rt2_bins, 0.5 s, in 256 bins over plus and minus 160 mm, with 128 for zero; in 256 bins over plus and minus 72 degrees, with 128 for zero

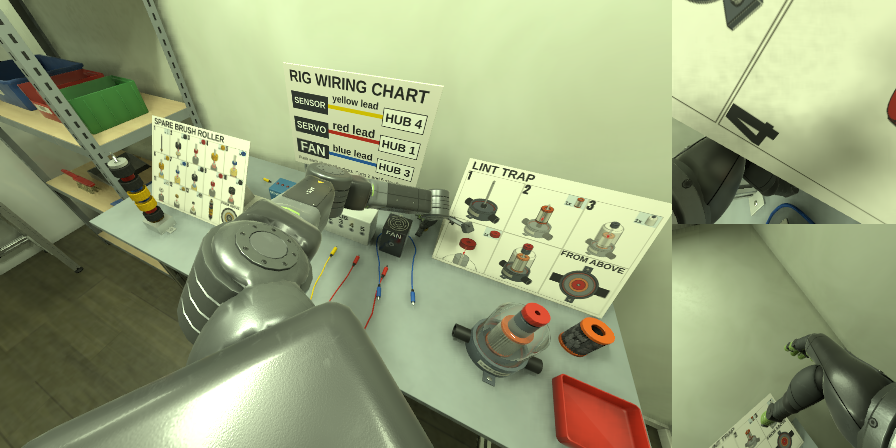R 411 -297 438, 46 89 0, 82 -42 39, 96, tips 15 -12 123, 21 106 124, 4 106 125, -13 107 122, -28 104 102. L 558 470 -1, -10 18 -98, -88 -48 0, 26, tips 16 -18 106, 16 -76 108, 6 -43 74, -10 -40 66, -21 -39 60. Base. Head 63 46. Camera 29 73 630, 32 62 -72, 89 -45 0

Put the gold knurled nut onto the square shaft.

0 128 128 128 128 128 128 0 128 128 128 128 128 128 128 128 128 128 128 128 128 128 128 128 128 128 128 128 128 237 129 118 128 129 139 128 128 128 128 128 128 128 128 128 128 128 128 128 128 128
